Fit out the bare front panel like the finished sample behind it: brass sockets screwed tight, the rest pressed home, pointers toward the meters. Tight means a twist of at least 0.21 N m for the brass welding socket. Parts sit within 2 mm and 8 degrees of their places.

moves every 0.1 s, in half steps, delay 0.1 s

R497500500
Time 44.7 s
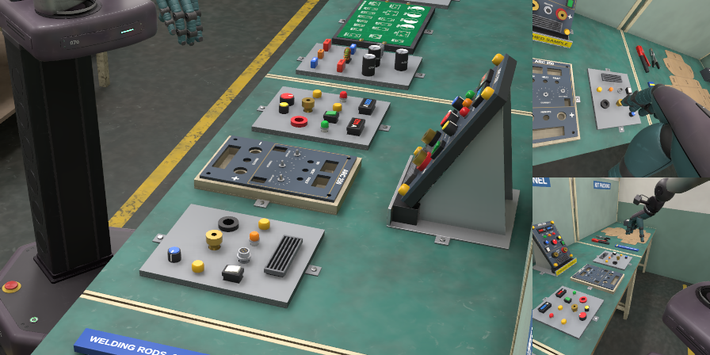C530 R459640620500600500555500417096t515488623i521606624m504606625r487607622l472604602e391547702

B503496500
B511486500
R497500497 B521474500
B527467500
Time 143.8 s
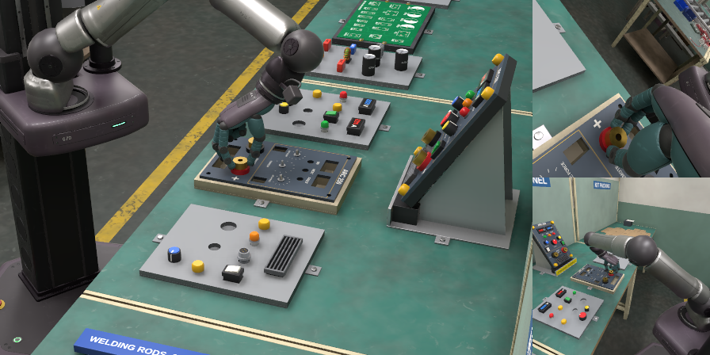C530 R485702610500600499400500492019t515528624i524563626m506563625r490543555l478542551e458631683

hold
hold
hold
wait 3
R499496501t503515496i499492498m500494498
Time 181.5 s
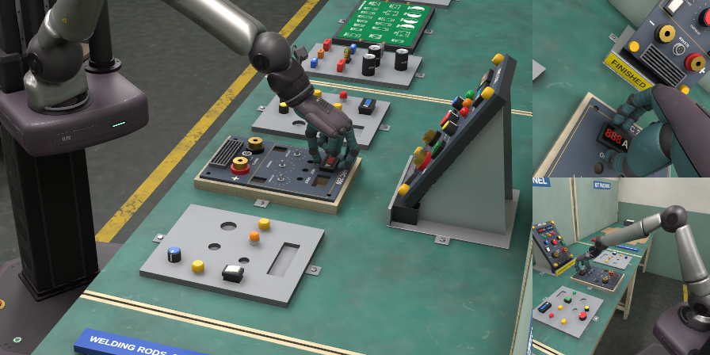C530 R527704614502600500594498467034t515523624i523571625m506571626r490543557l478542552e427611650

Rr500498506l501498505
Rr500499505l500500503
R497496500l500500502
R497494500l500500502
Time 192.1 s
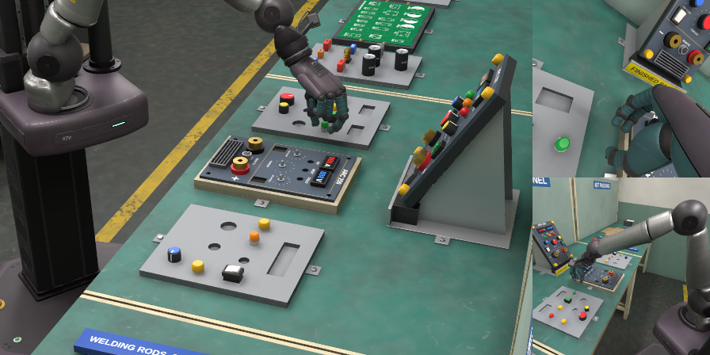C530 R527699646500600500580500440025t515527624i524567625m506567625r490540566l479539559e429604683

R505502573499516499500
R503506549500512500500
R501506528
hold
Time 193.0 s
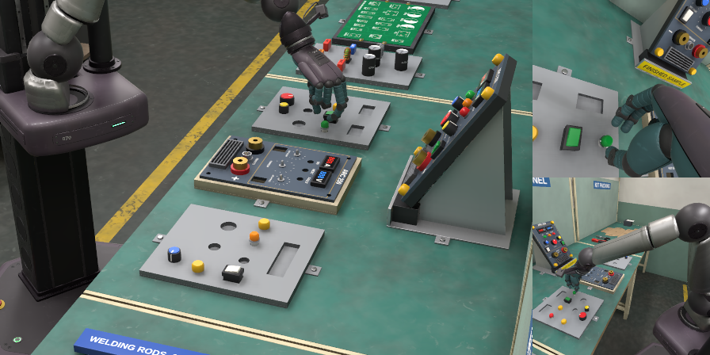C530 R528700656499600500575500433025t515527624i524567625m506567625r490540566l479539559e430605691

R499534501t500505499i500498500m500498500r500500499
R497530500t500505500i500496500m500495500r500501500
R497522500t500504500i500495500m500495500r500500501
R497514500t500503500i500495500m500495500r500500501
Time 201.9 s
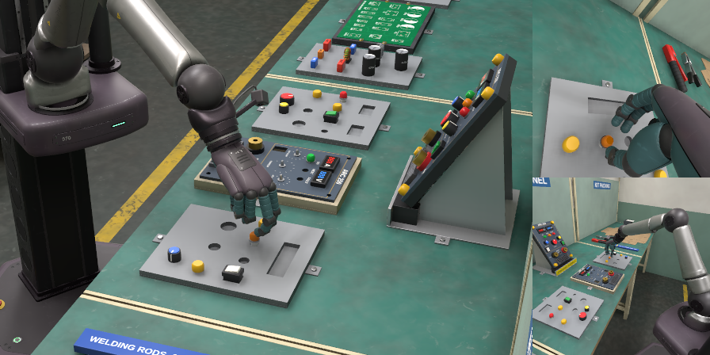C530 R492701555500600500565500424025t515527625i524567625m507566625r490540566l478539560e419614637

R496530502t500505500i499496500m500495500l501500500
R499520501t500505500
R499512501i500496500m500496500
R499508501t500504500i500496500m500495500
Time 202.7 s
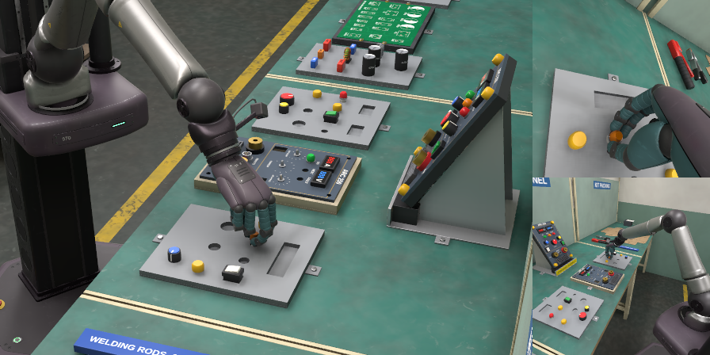C530 R492706555500600500565500424010t515533625i524560625m507558626r490540566l479539560e420616635

R497500500t500510497i499497499m499496498r500500497l500500498
R499496501t501513496i499495499m499495498l501500497
R499488501t501511496m500495498r500500497
R500470503i499494498r500500497l501501497
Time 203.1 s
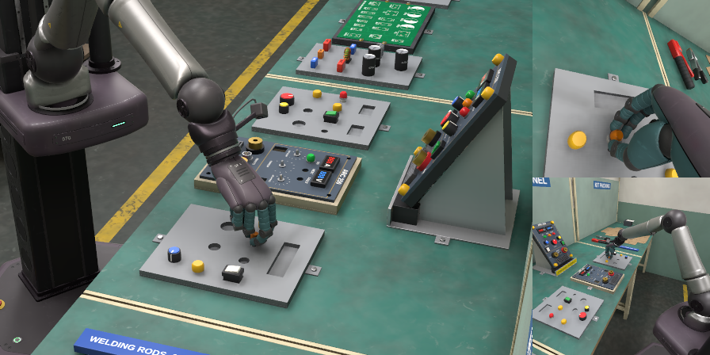C530 R492706555500600500565500424008t516536624i524560626m506558625r490540563l479539557e420616635

R502450510500504500500m500494498r500500497
R512438534499512499500t500510497r500500497l500500498
R525438563500520500500r500500497l500500498
R539452595500526500500
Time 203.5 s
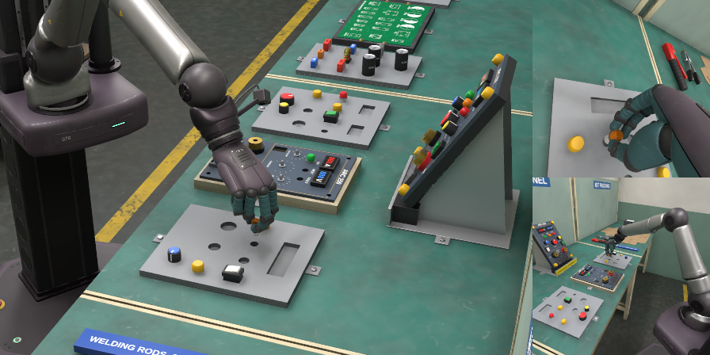C530 R493698559500600500561500421008t515535624i524559625m506557625r490540560l479539554e421612642

R546470614500530500500r500501498l500501498
R551484623500532500500
R552492628500534500500
R554496629500534500500r499501499l500501499
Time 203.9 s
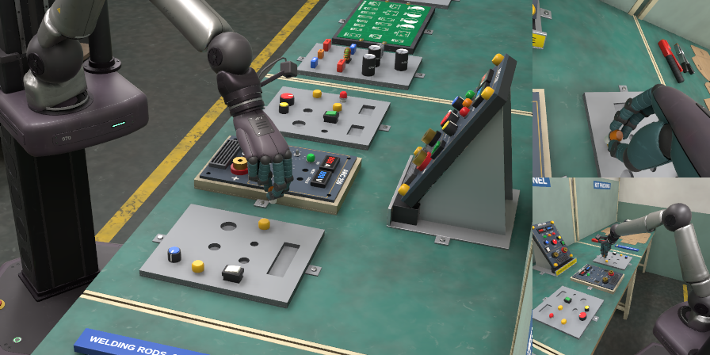C530 R502695578500600500547500412008t515535624i524559625m506557625r491541558l479540552e428608659

R554496629500534500500
R554498629500534500500
R552498628499532499500r500501499l500501499
R546508614499530499500
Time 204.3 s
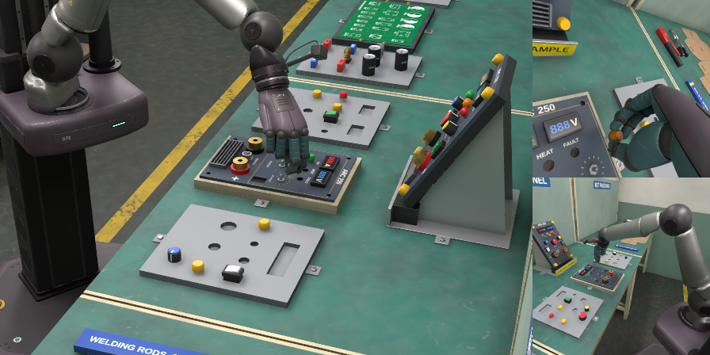C530 R510695598500600500530500405008t515535624i524559625m506557625r490541557l478541551e435608674

R537516591500524500500
R523526557500518500500
R511528532
R502522513
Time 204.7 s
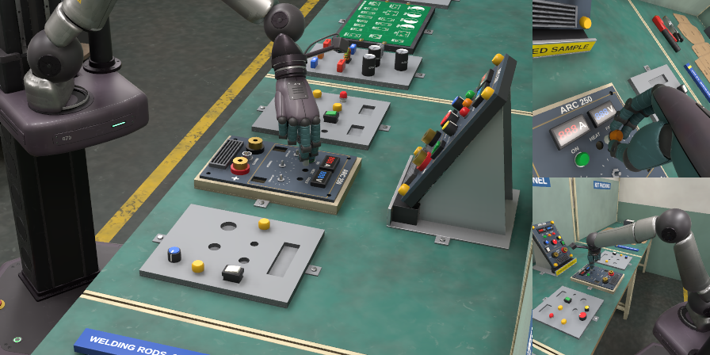C530 R515698610500600500519500402008t515535624i524559625m506557625r490542556l478542551e439611682

hold
hold
hold
hold
R499500504492500506500
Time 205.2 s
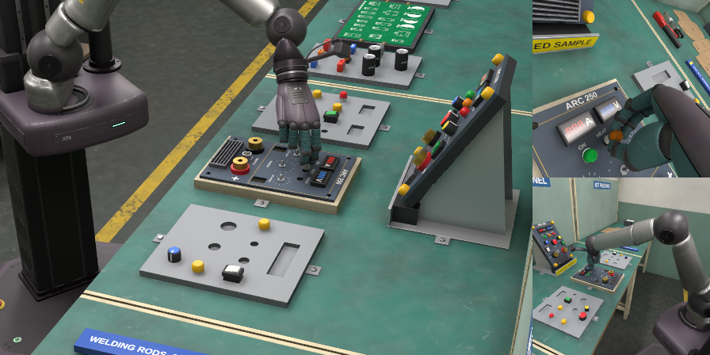C530 R515700610500600500519500402008t515535624i524559625m506557625r490542556l478542551e440611682

R499502507485500507500
R497504509485500507500
R496506504
R496506502
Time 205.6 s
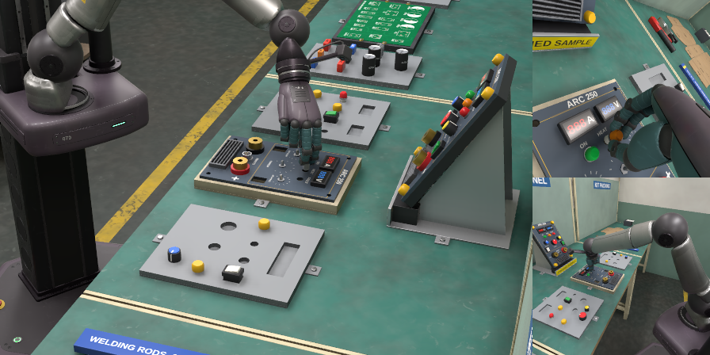C530 R516700611497600494519494402008t515535624i524559625m506557625r490542556l478542551e441613685

R497506500
R499508501
R499510501
hold
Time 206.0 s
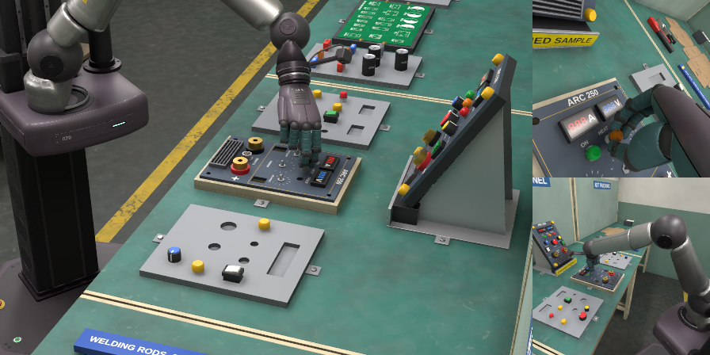C530 R515702611496600493519493402008t515535624i524559625m506557625r490542556l478542551e443614686

hold
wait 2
R497504500
R497506500t500508498i499496499m500496498r500501500
R497506500t500503499i500499499m500499499
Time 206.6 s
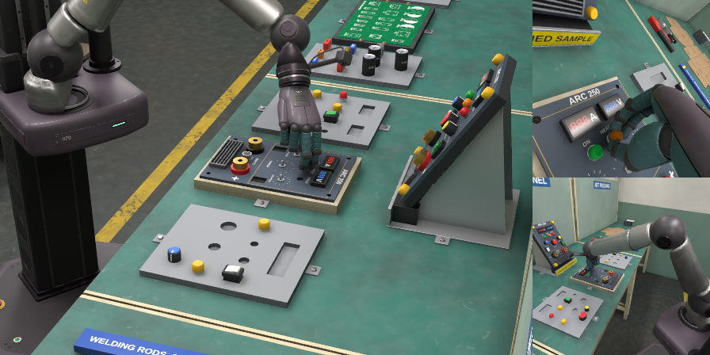C530 R515703611496600493519493402008t515535624i524559625m506557625r490542556l478542551e443614686

R497504500t500499500i500501500m500501500r500499500
Rt500497500i500503500m500503500r500499500
Rt500496500i500504500m500504500
Rm500504500
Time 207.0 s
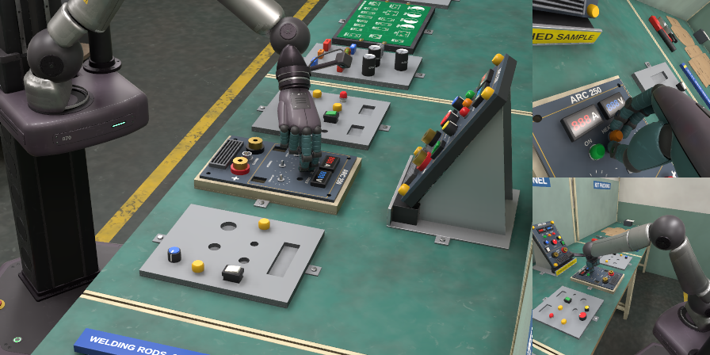C530 R515704611496600493519493402013t515533624i524562625m506560625r490542556l478542551e443614686

Ri500501500
Rt500498500
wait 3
R499496501
R499494501
R499484501m500501500
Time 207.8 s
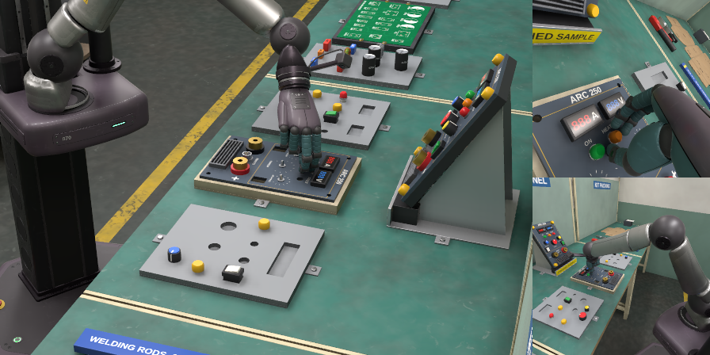C530 R515704611496600493519493402018t515530624i524563625m506563625r490542556l478542551e443614686

R499476504500498500500t500497500i500503500m500504500r500498503l500499501
R503468523500490500500r500499506l501498505
R511466546501482499500r500499505l500498504
R522474582501472499500l501498506
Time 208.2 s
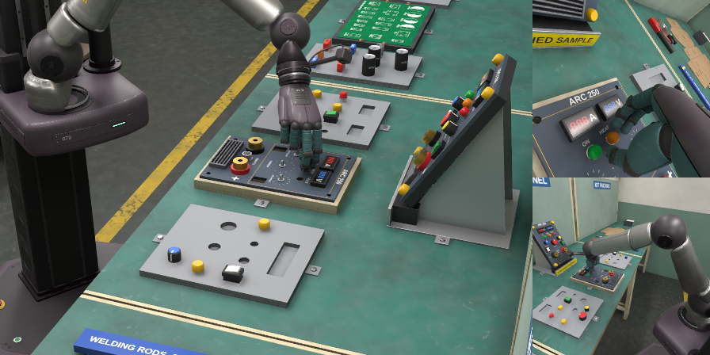C530 R516701612496600493520494402023t515528624i524566625m506566625r490540559l478541552e442613686

R529484608503464500500r500500502
R537492626503460500500r500500502l501500504
R537496635504458498500r500500502l500500502
R538496636504456498500r500500502
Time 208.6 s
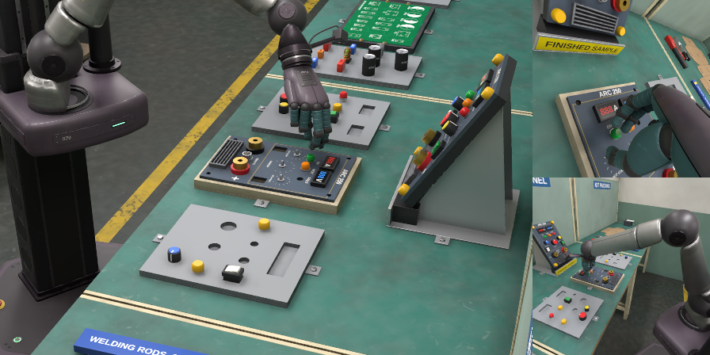C530 R521698629498600493539495408024t515527624i524566625m506567625r490540563l479539559e435609691

R539498639504456498500r500500502
R539498639506456500500
R540500641506456500500
R539498639506456500500
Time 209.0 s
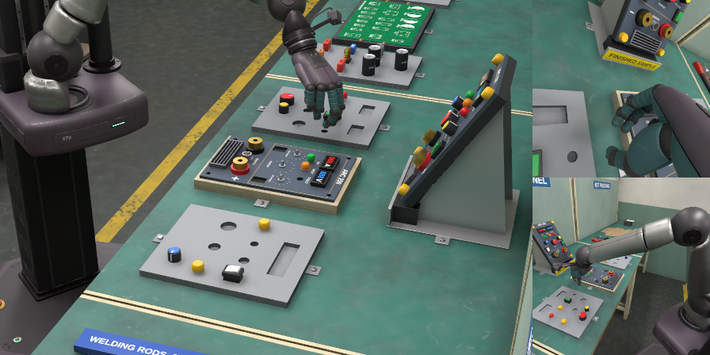C530 R528698651500600495560497420024t515527624i524566625m506567625r490540566l479539559e432607695

R541498639504456498500
R540498638503456500500
R540498638504456501500
R534500624504460501500
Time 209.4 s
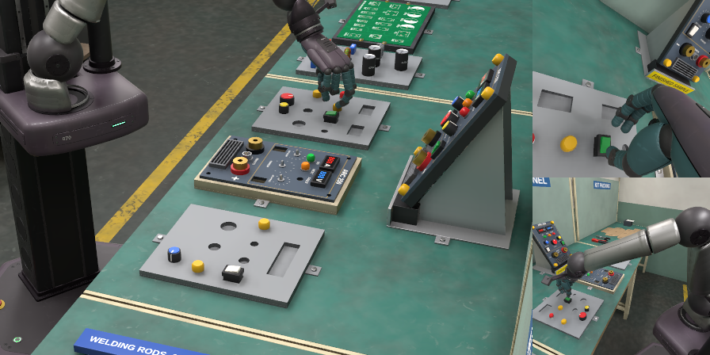C530 R534698671500600497576498435024t515527624i524566625m506567625r490540566l479539559e431607696

R529502605504466501500
R520508575503474500500
R512512551503482500500
R505510527
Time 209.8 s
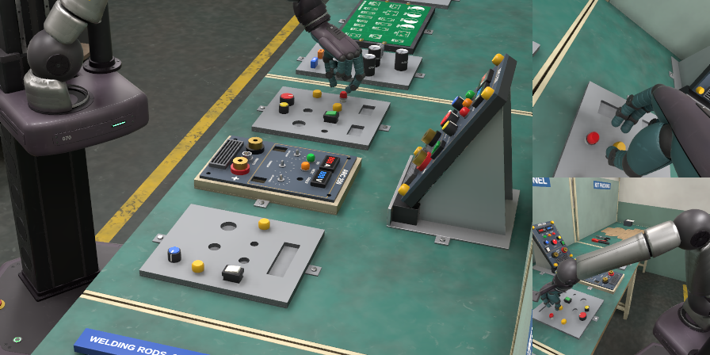C530 R539699689500600499588500452024t515527624i524566625m506567625r490540566l479539559e434608698

R502506513
hold
hold
hold
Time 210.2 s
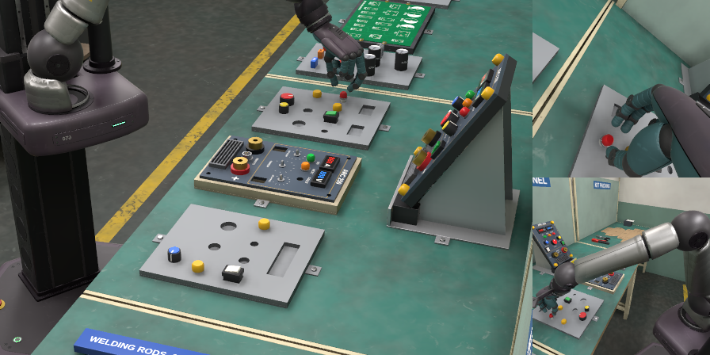C530 R540700692500600500589500455024t515527624i524566625m506567625r490540566l479539559e434609698

hold
hold
hold
R497498497
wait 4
R499512499
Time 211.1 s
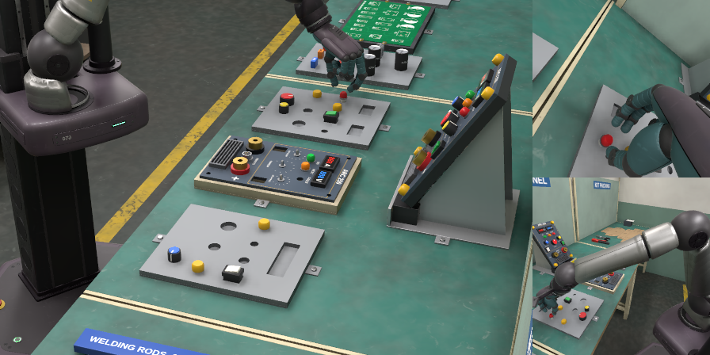C530 R540700692500600500589500455024t515527624i524566625m506567625r490540566l479539559e434609698

R499524499m500499500
R499532499t501504499i500498500m500497499l500500499
R499530499t500504500i500496500m500495500l501500500
R499522501m500495500
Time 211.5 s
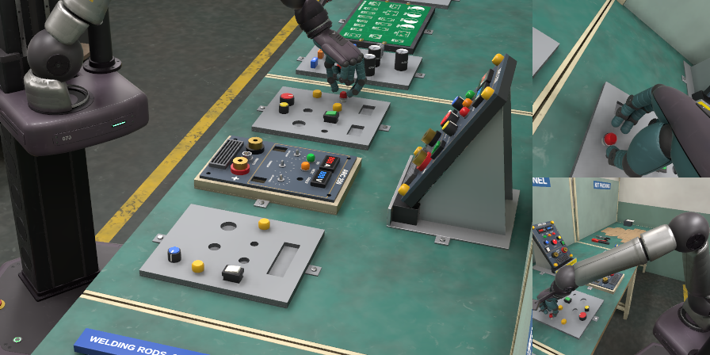C530 R540704691500600500589500455021t515529624i524565625m506565625r490540566l479539559e435610698

Rt500502501i500496500m500496500l500500501
R499506501t500503500i500496500m500495500
Rt500504500i500496500m500495500
R497502500t500504500i500496500m500495500
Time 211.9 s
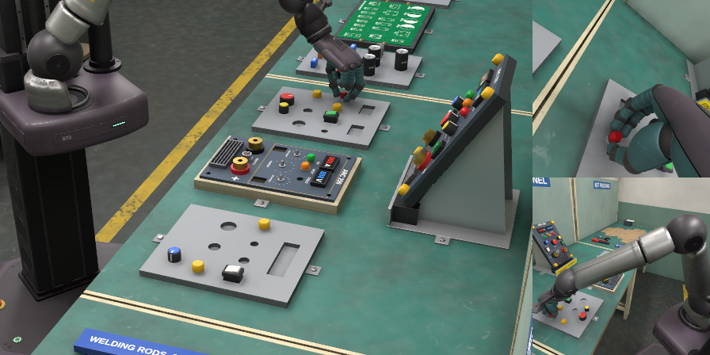C530 R540706691500600500589500455011t515532624i524560625m506558625r490540566l479539560e437611699

Rt500499500i500499500m500497500
Rt500504499i499499499m500499499l500500499
R497500500t501508497i499497499m500497498r500501498l501500498
R499494499t501512496i499496498m500496497r500500497l501500497
R499486499t501509497i499496499m500497498
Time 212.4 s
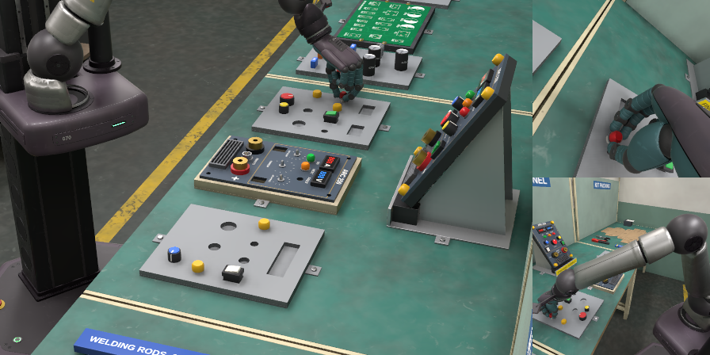C530 R540706691500600500589500455009t515534624i524559625m506557625r490541565l479539559e437611699

R497468497r500500497l501500497
R494450492500504500500i499495499m500496499r500500497
R488440466500514500500t500508498i499494498r500500497l501500498
R479440435500524500500r500500497l500500498
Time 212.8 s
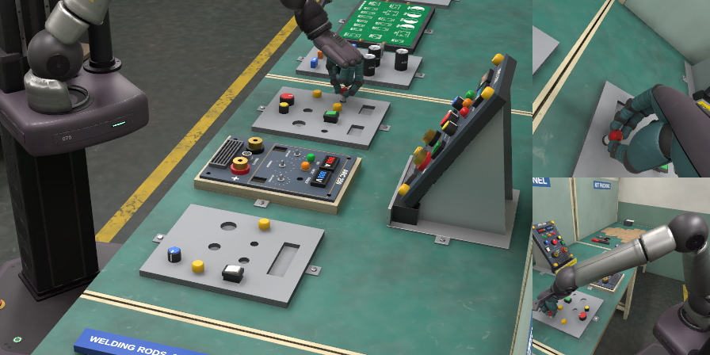C530 R540702691500600500589500454008t516535623i523560625m506557625r490540561l480539555e434609697

R468454403500532500500t500509498i499494498l500500498
R462470383500534500500t501510497m500496498r500501497l500501498
R457486371500536500500
R457494368500538500500
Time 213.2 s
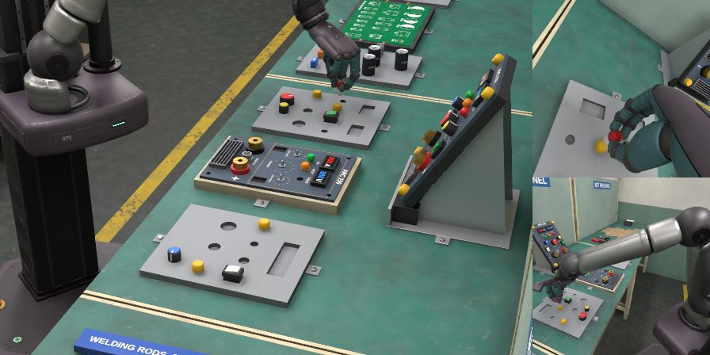C530 R535695676500600500580500440008t515534624i524559625m507556625r491540558l479540553e430606694

R456498367500538500500i499494498m499495498r499501499l500501499
R456498367499538499500
R456496367499538499500
R454498365500538500500r500501499l500501499
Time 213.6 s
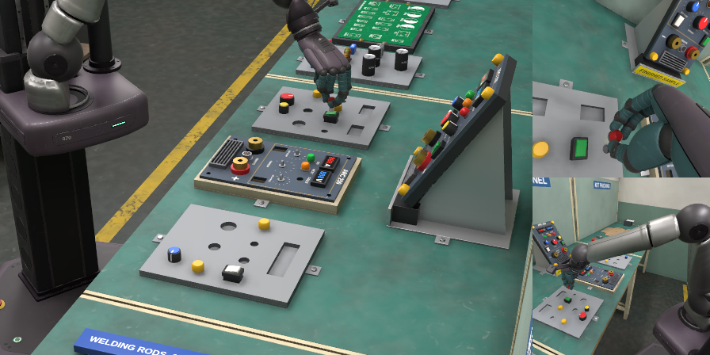C530 R529695655500600500566500425008t515535624i524559625m506556625r490541557l479541552e430605691

R454498365500538500500
R456498367500538500500
R456498367499538501500
R456498367499538501500
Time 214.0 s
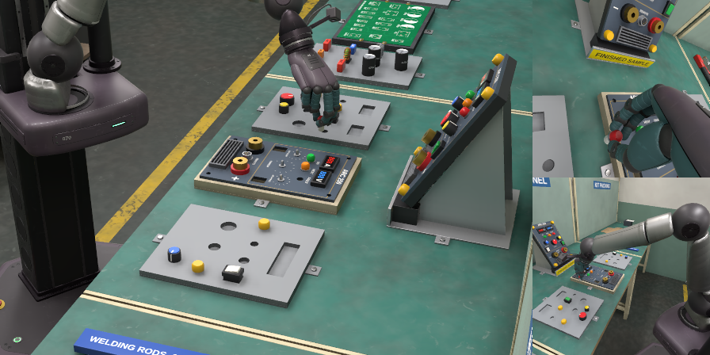C530 R522694633500600501548500413008t515535624i524559625m506556625r490542556l478542551e432606686

R456498367499538501500
R456498369499538499500
R462508386499534499500
R467518407499528499500
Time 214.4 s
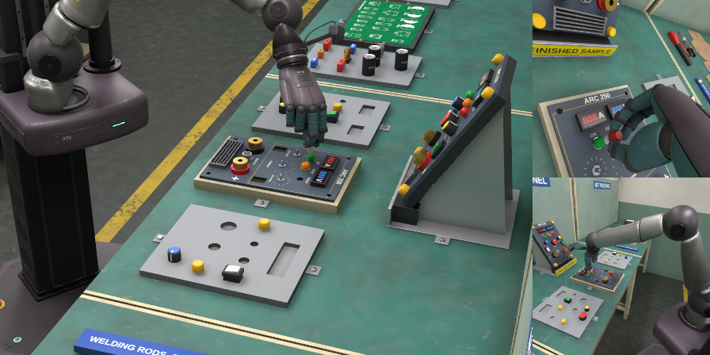C530 R516694612500600500529500404008t515535624i524559625m506556625r490542556l478542551e436609681

R479526441500518500500
R487528468
R493520487
R496512496499502499500
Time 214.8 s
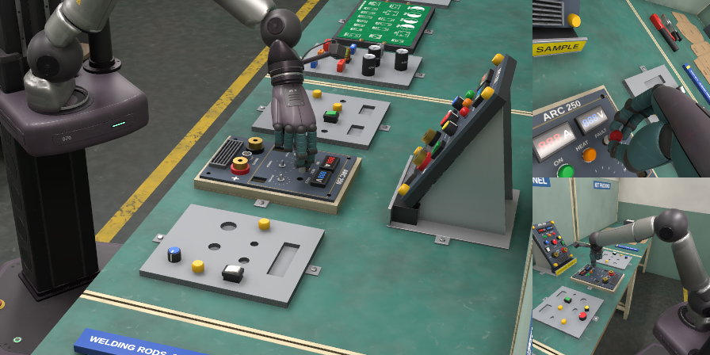C530 R513699602500600500519500402008t515535624i524559625m506556625r490542556l478542551e440611678

hold
hold
hold
Rt500509497m500496498r500501500
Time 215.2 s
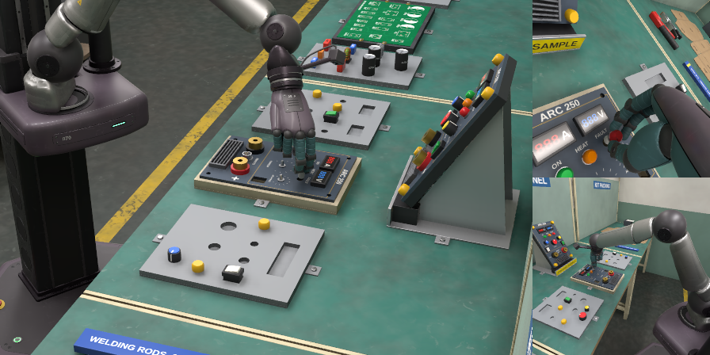C530 R513700602500600500519500402008t515535624i524559625m506556625r490542556l478542551e440612678

R499498501499500501500
R497498503493500504500
R497500506487500505500
R496502507487500505500
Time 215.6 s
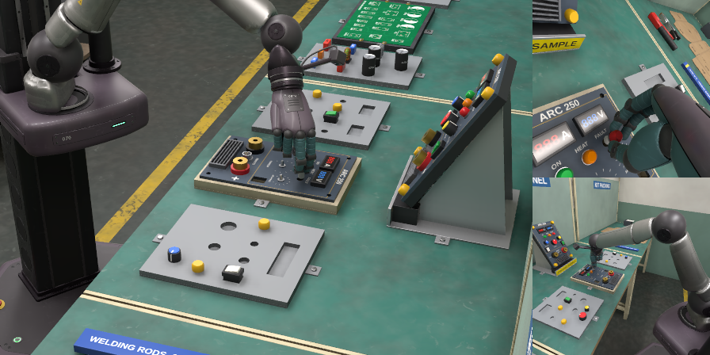C530 R513700602499600498519498402008t515534624i524559625m506556625r490543556l478542551e440612679

R496504504
R497506503
R497508500
R497508500
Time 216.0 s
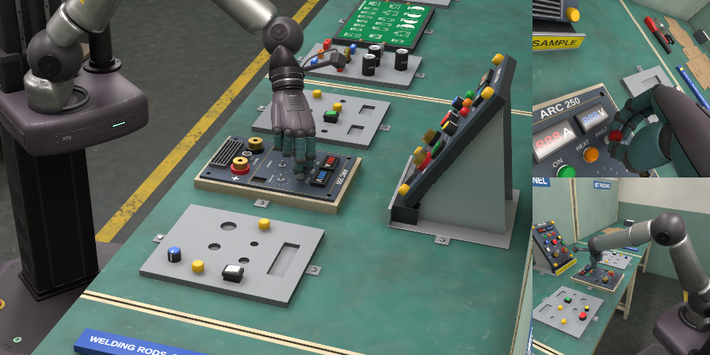C530 R512701602497600493519494402008t515534624i524559625m506556625r490543556l478542551e442613682

R497508500
R497506500
hold
hold
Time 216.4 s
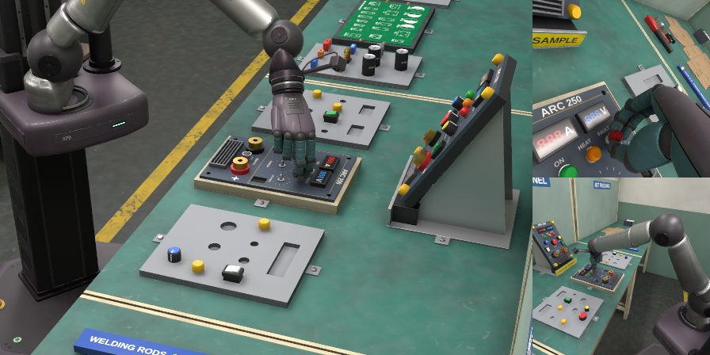C530 R512702602497600493519494402008t515534624i524559625m506556625r490543556l478542551e442613682

hold
R497504500
R497508500t500507498i499495499m500497499
R497508500t500502500i500498500m500499500
Rt500499500i500501500m500501500
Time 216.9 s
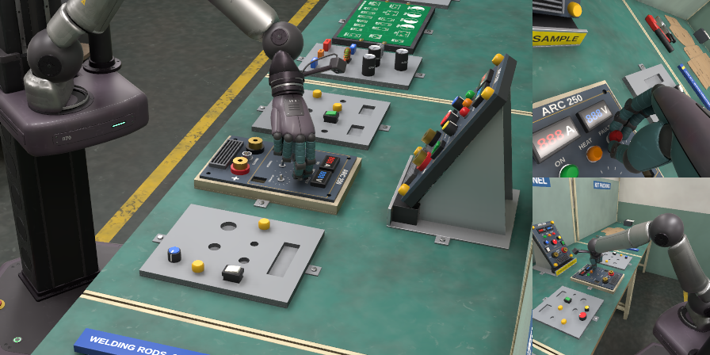C530 R512703602497600493519494402009t515534624i524559626m506556625r490543556l478542551e443614682

Rt500497500i500503500m500503500
Rt500496500i500505500m500504500
Rt500497500
Rt500499500m500505500r500498502l500498502
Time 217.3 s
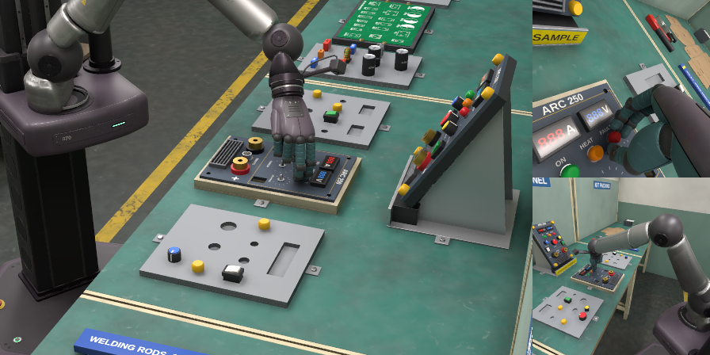C530 R512704602497600493519494402017t515530624i524563626m506560625r490543556l478542551e443614682

Rr500499504l500498505
Rm500503500r500497505l500499504
Rt500499500r500499506l500500503
hold
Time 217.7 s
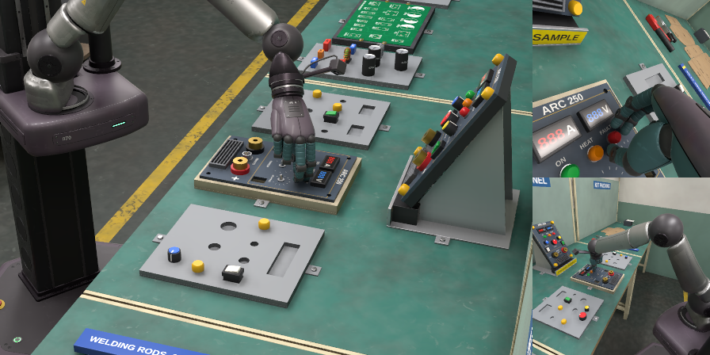C530 R512704602497600493519494402019t515530624i524564626m506564625r490540562l478540555e443614682

R499496501r500501503l500500502
R499494501r500500502
R499486501500498500500r500500502l500500502
R497476506500496500500t500494500i500506500m500506500
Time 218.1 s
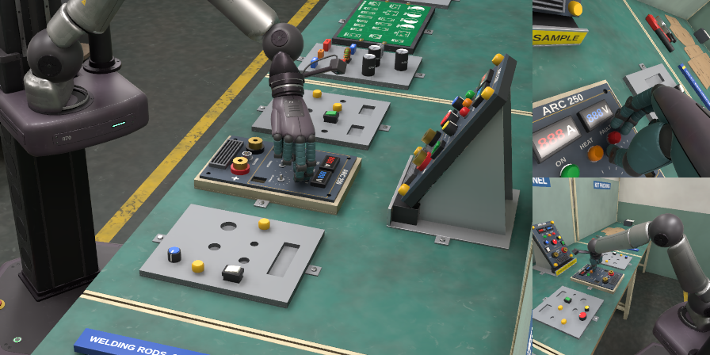C530 R512703602497600493519494402020t515529624i524564626m506564625r490540565l478540557e443614682

R496468524500486500500t500490500i500511500m500511500l501499502
R494466550501476499500
R494474588503460500500
R493484618504450498500
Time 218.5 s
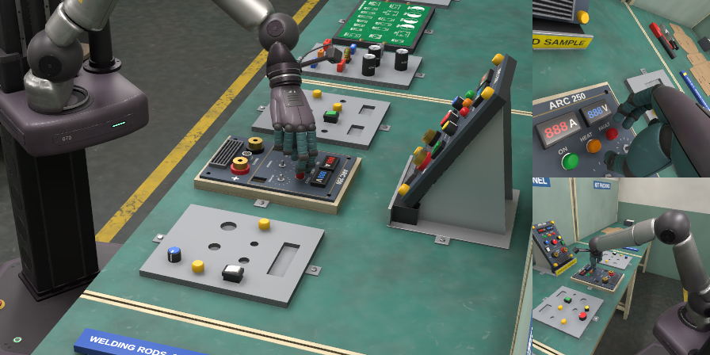C530 R512699607498600493527494404039t515520624i524574626m506574625r490540566l479539559e439611683

R492492636503442500500
R492496644503438500500
R491498649503438500500
R491498649504438501500
